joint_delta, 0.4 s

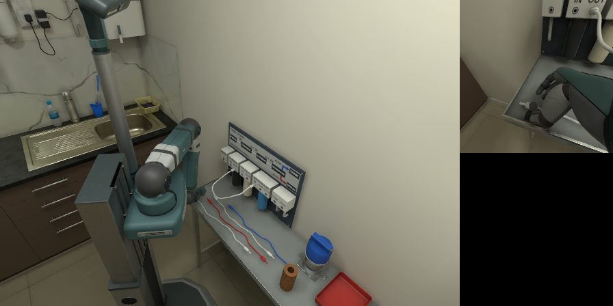R joints -70 84 115 -67 55, 174 424 834, -34 52 -78, 87 49 -5, 12, tips 18 28 107, 17 66 108, 6 43 74. Torso joints 859. Base. Camera 230 -667 1933, 10 80 -59, 99 -11 3

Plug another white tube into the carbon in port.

R499509487508493501t500500500i500500500m500500500 B500500500
